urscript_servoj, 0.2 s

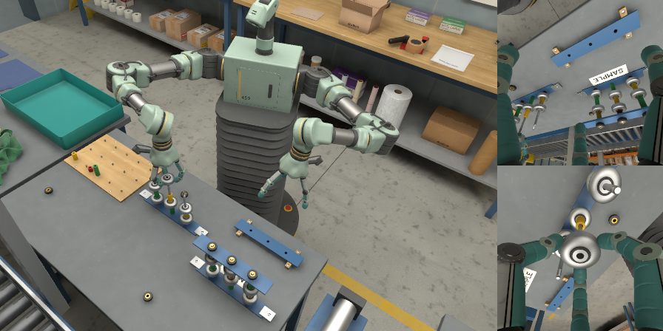R joints 104 39 -100 96 -113 106 45, 520 -211 190, 0 0 -100, -92 39 0, 44, tips 0 -30 147, 27 15 146, -25 14 146. L joints 91 43 -73 106 -125 117 91, 505 184 232, 13 -17 -98, 39 91 -11, 142, tips 0 82 147, 71 -41 147, -71 -41 147. Torso joints 350. Base. Camera 1323 220 1136, -70 -13 -70, -24 97 5
servoj([1.8151, 0.6846, -1.7414, 1.6807, -1.9781, 1.8577, 0.7884]) # right
rq_move(176) # right
set_thumb([0.000, -0.030, 0.147]) # right
set_index([0.027, 0.015, 0.146]) # right
set_middle([-0.025, 0.014, 0.146]) # right
servoj([1.5941, 0.7583, -1.2705, 1.8489, -2.1886, 2.0389, 1.5932]) # left
rq_move(0) # left
set_thumb([0.000, 0.082, 0.147]) # left
set_index([0.071, -0.041, 0.147]) # left
set_middle([-0.071, -0.041, 0.147]) # left
set_torso([0.350])
set_base([0.000, 0.000, 0.0000])

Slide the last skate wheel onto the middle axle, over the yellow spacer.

servoj([1.7741, 0.6890, -1.7424, 1.6944, -1.9967, 1.8221, 0.8158]) # right
rq_move(203) # right
set_thumb([0.000, -0.022, 0.144]) # right
set_index([0.017, 0.009, 0.142]) # right
set_middle([-0.014, 0.008, 0.143]) # right
